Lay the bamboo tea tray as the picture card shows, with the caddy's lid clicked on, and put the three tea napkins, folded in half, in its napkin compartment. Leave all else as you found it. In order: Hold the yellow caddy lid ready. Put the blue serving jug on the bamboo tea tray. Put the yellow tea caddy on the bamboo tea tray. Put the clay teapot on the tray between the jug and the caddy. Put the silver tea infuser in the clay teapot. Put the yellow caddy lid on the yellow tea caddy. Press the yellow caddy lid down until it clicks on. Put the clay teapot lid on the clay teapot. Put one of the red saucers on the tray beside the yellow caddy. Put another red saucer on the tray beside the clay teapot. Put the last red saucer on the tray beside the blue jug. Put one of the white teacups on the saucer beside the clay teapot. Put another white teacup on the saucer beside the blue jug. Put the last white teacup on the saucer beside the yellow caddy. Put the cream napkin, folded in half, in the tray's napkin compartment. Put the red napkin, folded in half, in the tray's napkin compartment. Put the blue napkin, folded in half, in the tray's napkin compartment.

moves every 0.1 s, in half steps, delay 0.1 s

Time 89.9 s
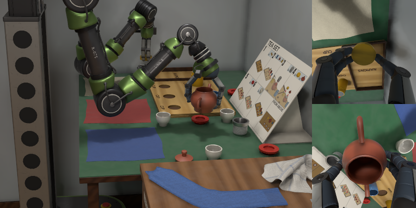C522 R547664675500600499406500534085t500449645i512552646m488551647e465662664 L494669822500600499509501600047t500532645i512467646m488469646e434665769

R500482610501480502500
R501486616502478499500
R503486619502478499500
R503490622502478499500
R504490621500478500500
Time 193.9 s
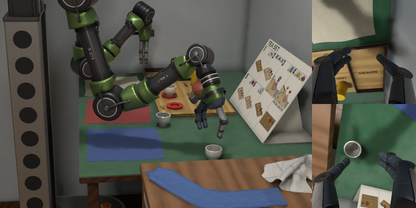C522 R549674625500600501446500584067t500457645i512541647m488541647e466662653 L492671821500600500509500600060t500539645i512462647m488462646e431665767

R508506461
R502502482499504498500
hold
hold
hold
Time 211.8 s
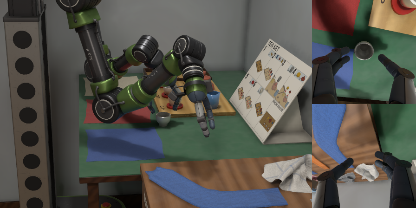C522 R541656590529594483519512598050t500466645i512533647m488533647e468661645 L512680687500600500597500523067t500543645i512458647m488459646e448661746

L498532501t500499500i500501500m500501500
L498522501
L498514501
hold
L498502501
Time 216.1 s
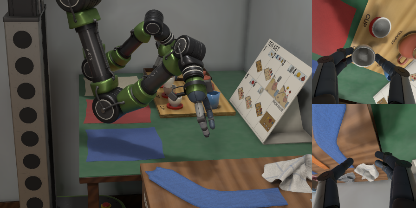C522 R541656590529594483519512598050t500466645i512533647m488533647e468661645 L517665736500600499587500549045t500531645i512469647m488470646e444664760

L495500606502468499500
L496502608502468499500
L494502609500468500500
L493502607501466502500
L494502604501466502500
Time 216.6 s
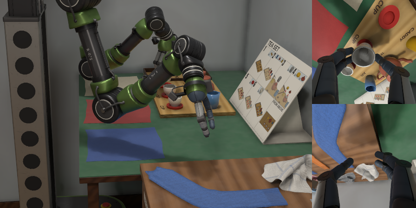C522 R541656590529594483519512598050t500466645i512533647m488533647e468661645 L516666757500600499574500567045t500531645i512469647m488470646e440665765

L494504597503466501500
L494506590502468499500
L493506578502470499500
L495508565502472499500
L495510551502476499500
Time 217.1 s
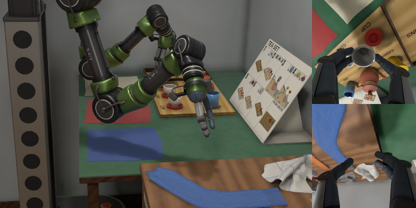C522 R541656590529594483519512598050t500466645i512533647m488533647e468661645 L515667775500600499557501582045t500531645i512469647m488470646e438665767

L496516541502478499500
L495526532500480500500
L496534527501482502500
L495542522500484500500
L496544517502486499500
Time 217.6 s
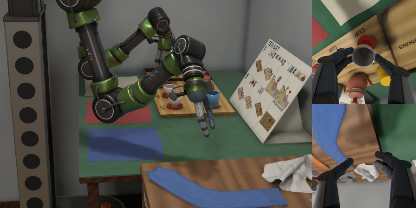C522 R541656590529594483519512598050t500466645i512533647m488533647e468661645 L515671783500600500545500589045t500531645i512469647m488470646e436665767

L498540511502490499500
L497530507
L498518504500496500500
hold
hold
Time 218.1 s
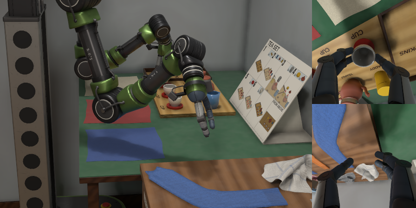C522 R541656590529594483519512598050t500466645i512533647m488533647e468661645 L515678785500600500539500592045t500531645i512469647m488470646e433665767

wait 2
L498500501
L500502500
L500506500
L500508500
L498510501
L498512501
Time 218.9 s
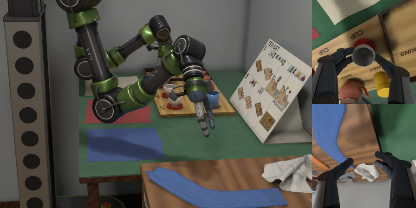C522 R541656590529594483519512598050t500466645i512533647m488533647e468661645 L515679785500600500539500592045t500531645i512469647m488470646e432665767

L498512501
L498512501
L498508501
L498506501
hold
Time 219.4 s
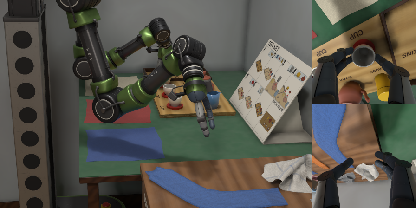C522 R541656590529594483519512598050t500466645i512533647m488533647e468661645 L515682785500600500539500592045t500531645i512469647m488470646e431665767

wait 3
L498500501
L498502501
hold
hold
Lt500494499i500505499m500505499
Lt500498500i500502500m500502500
Lt500501500i500499500m500499500
Lt500502500i500498500m500498500
Lt500503500i500496500m500496500
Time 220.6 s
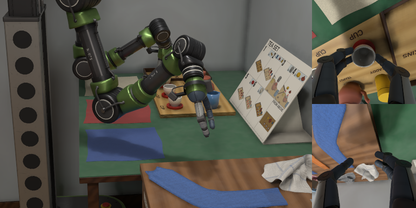C522 R541656590529594483519512598050t500466645i512533647m488533647e468661645 L515682785500600500539500592047t500533645i512468647m488469646e431665767

Lt500504500i500495500m500495500
Lt500508500i500493500m500492500
Li500494500
hold
hold
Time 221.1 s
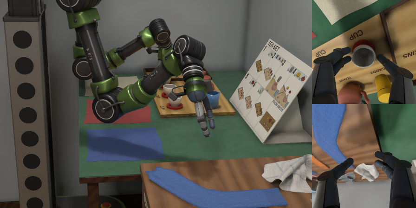C522 R541656590529594483519512598050t500466645i512533647m488533647e468661645 L515682785500600500539500592063t500541645i512460647m488461646e431665767

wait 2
R498494501 L498496501
R498484501e500486500 L498486501e502486499
R498468501e500470500 L498470501e502470499
R498452501e500454500 L498452501e502454499
R498438501e503444498 L498438501e504446500
R498430501e508440497 L497430499e507442500
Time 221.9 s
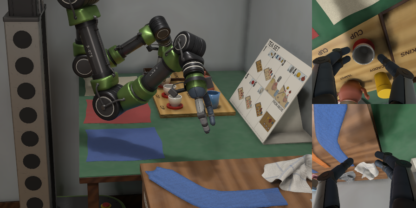C522 R541652590530594483519512598050t500466645i512533647m488533647e468657645 L515679785500600500539500592064t500541645i512460647m488460646e431662767

R498430501e508440497 L498430501e507442500
R498436501e503442498 L500436500e504442500
R497442499e500442500 L498442501e503442501
R497440499e500442500 L498442501e500442500
R497440499e500442500 L497442499e500442500
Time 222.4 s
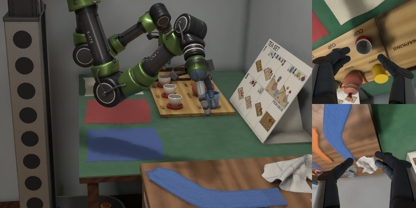C522 R541639590530594483519512598050t500466645i512533647m488533647e469645645 L515666785500600500539500592064t500541645i512460647m488460646e432650767

R498442501e498442501 L498444501e500442500
R498442501e498442501 L498444501e500442500
R498446501e497444502 L498446501e498442501
R498454501e492446505 L498454501e494442499
R497470502e492460505 L497468499e496458500
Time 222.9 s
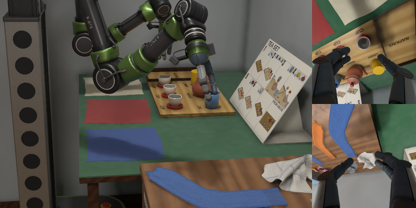C522 R541628590530594483519512598050t500466645i512533647m488533647e469634645 L515654785500600500539500592064t500541645i512460647m488460646e431639767

R497484502 L497484499
hold
L498498501
hold
hold
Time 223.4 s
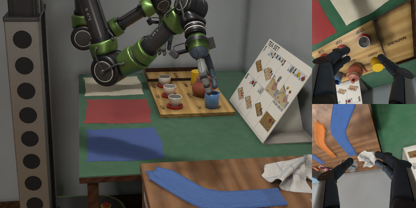C522 R541625590529594483519512598050t500466645i512533647m488533647e467629645 L515651785500600500539500592064t500541645i512460647m488460646e430633767

hold
R498502508501502494500 L496500498
R501510516502504489500 L494502494500502500500t500499500i500501500m500501500
R503516527505508478500 L488506489500504500500m500501500
R506518532509510470500 L482508483
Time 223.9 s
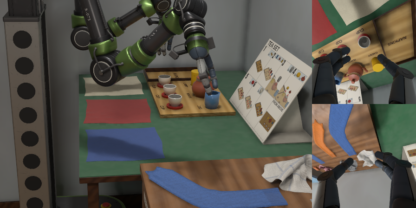C522 R541625591532593483520510597050t500466645i512533647m488533647e467629646 L515651784500600500539500592064t500541645i512460647m488460646e430633767

R507518536513514461500 L479510478500506500500t500496500i500503500m500503500
R508518538516516459500 L478512476500506500500t500499500i500501500m500501500
R507518541518516458500 L479512475500508500500t500496500i500503500m500503500
R508516542519516456500 L478514474t500499500i500501500m500501500
R509516544521518458500 L478512474499506498500
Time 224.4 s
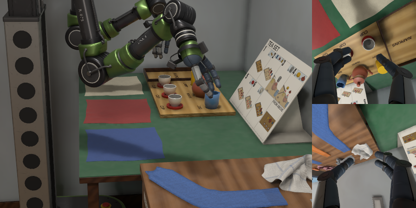C522 R544629599554583487530495595050t500466645i512533647m488533647e456632651 L511653780500600500543500590059t500538645i512462647m488463646e425633768

R509516547522518457500 L478514474499506498500t500499500i500501500
R507516548523518459500 L477514475500508500500t500500501
R505516549524518460500 L478514474500508500500t500499500
R504516550525520462500 L477512475498508501500i500501500m500501500
R505516552528520463500 L478512474m500501500
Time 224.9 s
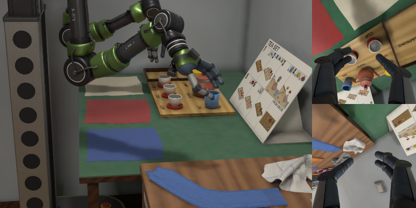C522 R546632608574567491537471588050t500466645i512533647m488533647e444633657 L507656774500600501547499588057t500537646i512463647m488463646e419633769

R505518552529520464500 L478512474498506501500t500496500i500503500m500503500
R503516553529520464500 L478514474500506500500t500499500
R503516553530520466500 L478514474500508500500t500496500m500503500
R503514556532520468500t500501500i500499500m500499500 L477514475499508498500t500499500m500501500
R503514556533520469500 L477512475499508498500t500501500i500501500m500501500
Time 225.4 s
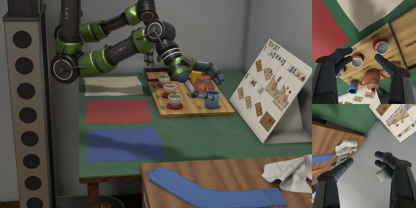C522 R548635618587549490539445574050t500466645i512533647m488533647e432633661 L503659769500600500551500586051t500534646i512466647m488466647e415632771

R502516558533520469500 L477512475t500499500
R502516558534522471500 L478512474500506500500t500500499i500502500m500501500
R502516558535522473500 L478514474500506500500t500499500i500501500
R502514558538522473500 L478514474500508500500t500496499i500503499m500503499
R500516559539522475500 L478514474t500499500i500502500m500502500
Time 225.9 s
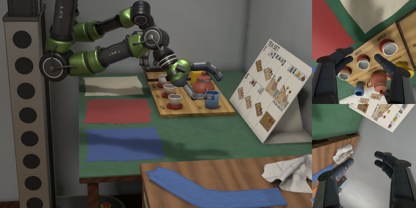C522 R549638630593533486535423553049t500467645i512533647m488533647e422631661 L499662764501600500555500583050t500533645i512467647m488467647e410631774

R499514560537522476500 L478514474498506501500t500497500i500503500m500502500
R498516559538522478500 L479512475498506501500t500501500i500501500
R498516559539524479500 L483510480498506501500
R498516559540524481500 L487506484t500501500
R497516562540524484500
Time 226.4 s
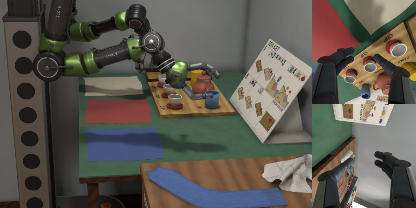C522 R549641641595523478528407525049t500467645i512533647m488533647e417630658 L495664759500600500559500581046t500532645i512469646m488469646e408630777

R497516562540524484500
R497516562541524486500
R497516562542524487500
R497516562542524487500 L498500501
R497516562541524490500
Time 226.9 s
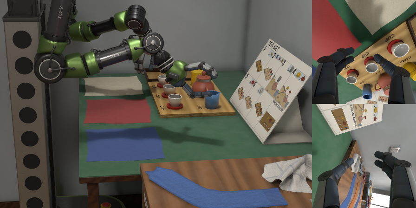C522 R548644653592521468520402494049t500467645i512533647m488533647e417630652 L494665758500600500559500581046t500532645i512469646m488469646e407630778

R497516562542524492500
R495516563543524493500
R495516563542526494500
R495518563543526496500
R495516563541526497500
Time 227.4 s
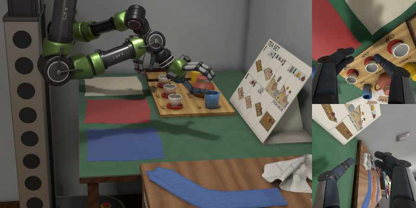C522 R548648665587526458511407464049t500467645i512533647m488533647e422631649 L494665758500600499559500581046t500532645i512469646m488469646e407630778

R495516563542526499500i500499500m500499500
R492516562542526502500
R492516562542526502500
R492516562543526503500
R493516559543526503500
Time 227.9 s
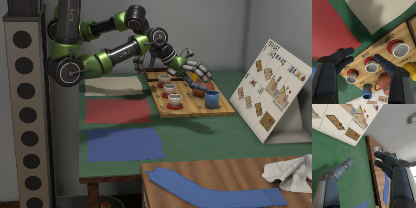C522 R547652678579539452501421438048t500467645i512532647m488532647e429632650 L494665758500600499559500581046t500532645i512469646m488469646e407630778

R493516559542526506500
R491514560541526509500
R490514559541526509500
R490514559541526512500
R492514558541526512500
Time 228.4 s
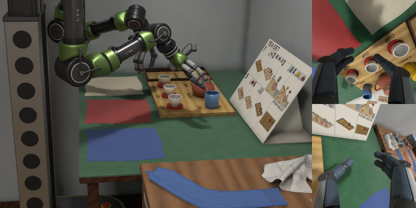C522 R545655690567556452491442419048t500467645i512532647m488532647e436633653 L494665758500600499559500581046t500532645i512469646m488469646e407630778

R492514558539528513500
R491514556539528516500
R488512555539528516500
R490512554540526517500
R489512553538526518500
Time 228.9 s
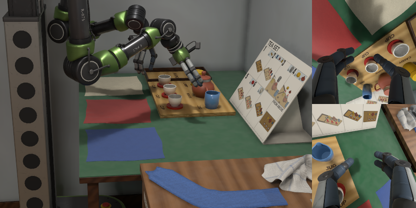C522 R543659701552574458479464409048t500467645i512532647m488532647e443633658 L494665758500600499559500581046t500532645i512469646m488469646e407630778

R489510553536526519500
R488510551536528519500
R488510551536528522500
R488510548536526522500
R487508546534526523500
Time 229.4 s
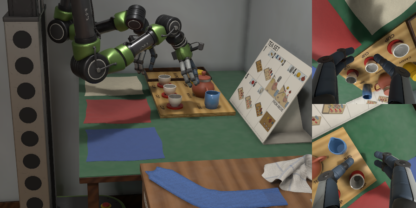C522 R541662712534589471465483408048t500467645i512532647m488532647e448633662 L494665759500600499559500581046t500532645i512469646m488469646e407630778

R489508545533526526500
R488508544533526526500
R488506544532526527500t500501500i500499500m500499500
R486506540530526528500
R487504539529524526500
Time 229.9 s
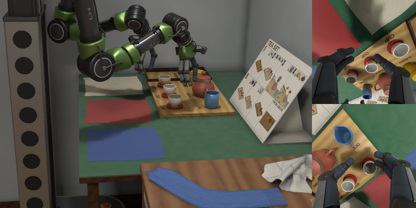C522 R538664721514598488451496413047t500467645i512532647m488532647e453632665 L495665759500600499559500581046t500532645i512469646m488469646e407630778

R488502534524520523500
R492502529517514515500
R494500520511510510500
R498498511505504504500
hold
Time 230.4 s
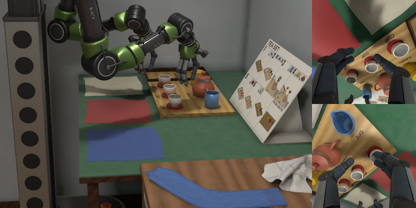C522 R536665728500600500441500419046t500468646i512531647m488531647e456632667 L494665758500600499559500581046t500532645i512469646m488469646e407630778

R497498499500500500500
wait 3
R499500498
R498500497 L498498497
hold
R498500497
hold
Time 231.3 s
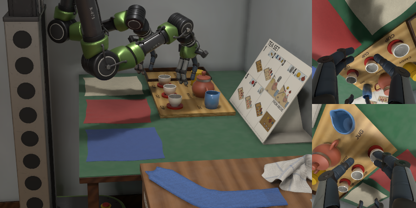C522 R536665728500600501441500420046t500468646i512531647m488531647e456632667 L494665758500600499559500581046t500532645i512469646m488469646e407630778

hold
hold
B499500506
B499500516
B498499529
B497499540
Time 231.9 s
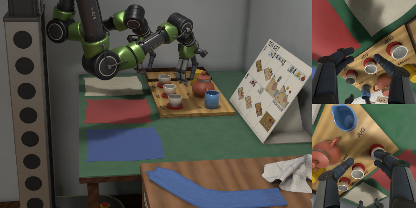C522 R535665731500600501443500418046t500468646i512531647m488531647e457632668 L493665760500600499557500582046t500532645i512469646m488469646e406630778

B495499551
B494499560
B494498568
B494498574
B493498579
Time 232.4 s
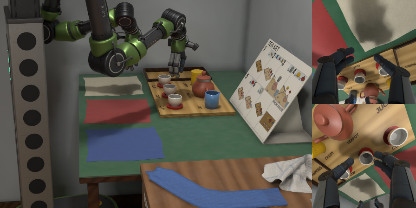C522 R526665754500600500461500408046t500468646i512531647m488531647e462632675 L478665774500600499539500592046t500532645i512469646m488469646e391630774

B493499581
B493498582
B493498581
B493498578
B494499573
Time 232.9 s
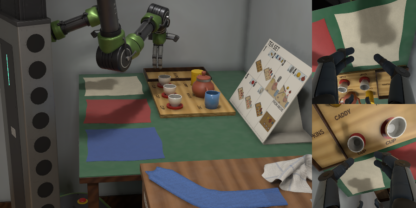C522 R505665782500600500489500401046t500468646i512531647m488531647e467632688 L454665787500600499511501599046t500532645i512469646m488469646e371630762

B494499566
B495499558
B496499548
B497499537
B497499526
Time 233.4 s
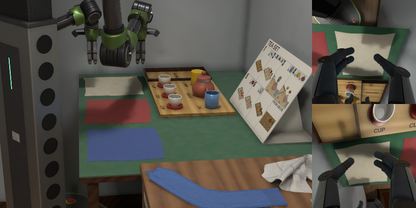C522 R486665798500600500510500401046t500468646i512531647m488531647e468632699 L434665792501600500489501599046t500532645i512469646m488469646e358630749

B498500514
hold
hold
hold
R501514497 L501514497
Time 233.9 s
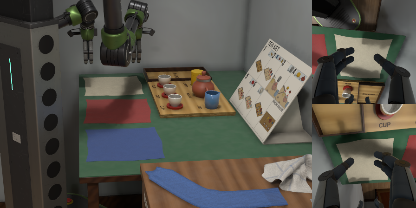C522 R482665800499600500514500401046t500468646i512531647m488531647e468632701 L431665793500600500486500599046t500532645i512469646m488469646e355630746

R501534497 L501534497
R502568496497500499500 L501568494498500501500
R503596498 L503598493497500499500
R505612497496498498500 L503612493
R504610495 L503610493
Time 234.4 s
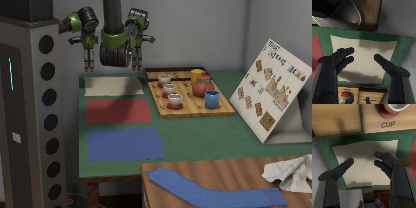C522 R482676800500600499514499401046t500468646i512531647m488531647e468632700 L432676792500600499486501599046t500532645i512469646m488469646e354629746

R502586496 L501586494
R500562496500500500500 L500562496
R501540497 L499540498
R499528498 L499528498
R499518498 L499518498
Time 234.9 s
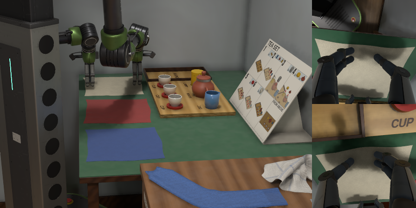C522 R483691800500600498515498401046t500468646i512531647m488531647e467632699 L432691792500600498486502599046t500532645i512469646m488469646e353629746

R499514498 L499512498
L499508498
hold
L499504498498500501500
Lt500501501i500499500
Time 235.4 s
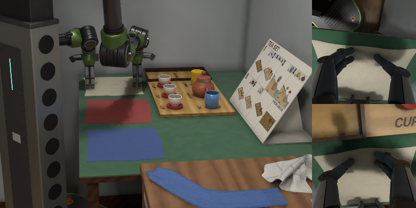C522 R483692800500600498515498401045t500468645i512531647m488531647e467632699 L432693792501600499486502599046t500532645i512469646m488469646e353629746

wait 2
Ri500499500m500499500
Rt500506499i500494499m500494499 L499504498t500495499i500504499m500504499
Rt500512497i500490498m500490498 Lt500487497i500510498m500510498
Rt500516496i500487497m500488497 Lt500479494i500516497m500515497
Rt500511497i500492498m500492498 Lt500483495
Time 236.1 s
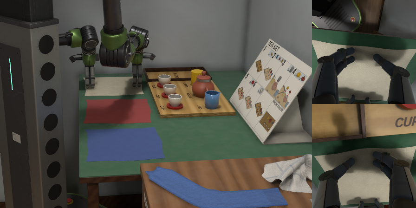C522 R483693800500600499515499401037t500472644i512527646m488526646e467632699 L432693792500600498486502599039t500528644i512472645m488473645e354629746

Rt500504500i500496500m500496500 Lt500494500i500506500m500506500
Rt500499502 Lt500505504i500499502m500499502
Rt500498502i500500501m500501501
Rt500496502i500502501m500502501 Lt500506502i500496501m500496501
Rt500493502i500505501m500506501 Lt500509502i500493501m500493501
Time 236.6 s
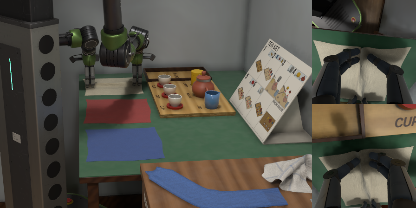C522 R483693800500600498515498401020t500482643i512520645m488519645e467632699 L432693792500600498486502599018t500517643i512482645m488482645e354629746

Rt500491502i500507501m500507501 Lt500511502i500492501m500492501
Rt500491502m500506501 Lt500510502i500493501m500493501
Rt500491502 Lt500510502i500495501
Rt500492501 Lt500509502
Rt500492501m500501500 Lt500508501
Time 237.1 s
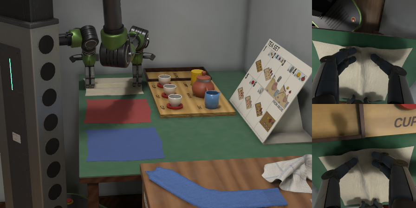C522 R483693800500600498515498401033t500475645i512526646m488526647e467632699 L432693792500600498486502599034t500525645i512474646m488474646e354629746

Rt500497501m500499500 Lt500503501
Rt500505499i500497499m500496499 Lt500496499i500504499m500504499
Rt500512497i500492498m500491498 Lt500488497i500509498m500508498
Rt500518494i500487497m500487496 Lt500482494i500514496m500513496
Rt500513496i500490498m500490497 Lt500485495i500511497m500511497
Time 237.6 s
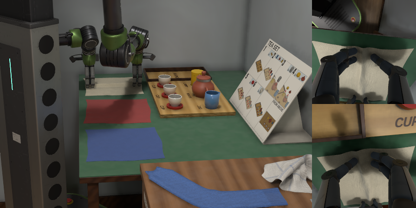C522 R483693800500600498515498401025t500480643i512522645m488521645e467632699 L432693792500600498486502599026t500521643i512478645m488478645e354629746

Rt500505500i500495500m500495500 Lt500494499i500506499m500506499
Rt500498502i500500501m500500501 Lt500501502i500500501m500501501
Rt500496503m500502502 Lt500504503i500498502m500498502
Rt500493502i500504501m500504501 Lt500507503i500496502m500495502
Rt500490503i500507502m500507502 Lt500510503i500493502m500493502
Rt500490503i500507502m500508502 Lt500510503i500492502m500493502
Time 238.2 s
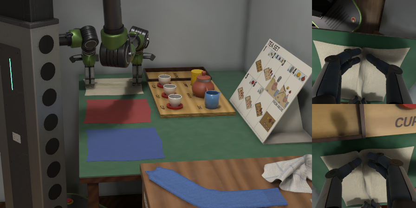C522 R483693800500600498515498401014t500485643i512516645m488516645e467632699 L432693792500600498486502599013t500514643i512485645m488484645e354629746

Rt500491502i500506501 Lt500510503i500492502m500493502
Rt500492502i500504501 Lt500509502i500494501
Rt500495501i500500501m500499500 Lt500506502i500498501m500498501
Rt500498501
Rt500505499i500496499m500495499 Lt500498500i500502500m500502500
